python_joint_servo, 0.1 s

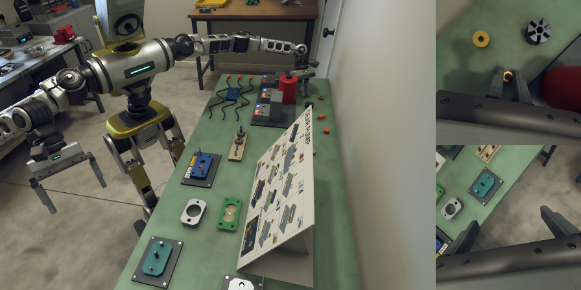R joints 55 78 -33 118 -103 91 37, 438 -371 1064, 47 -2 -88, -6 -100 0, 110. L joints 30 79 -36 38 -66 70 -73, 364 699 870, 41 -15 -90, -34 -94 0, 17. Torso joints 408. Base. Camera 998 -364 1558, -60 47 -65, 65 76 -6
right.servo_j([0.961, 1.361, -0.576, 2.062, -1.800, 1.590, 0.648])
right.gripper.move(0.110)
left.servo_j([0.516, 1.387, -0.628, 0.664, -1.146, 1.218, -1.279])
left.gripper.move(0.017)
torso.move(0.408)
base.move(0.000, 0.000, 0.000)

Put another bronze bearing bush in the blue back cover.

right.servo_j([0.960, 1.363, -0.576, 2.062, -1.799, 1.588, 0.647])
left.servo_j([0.516, 1.418, -0.626, 0.699, -1.140, 1.230, -1.254])
left.gripper.move(0.010)
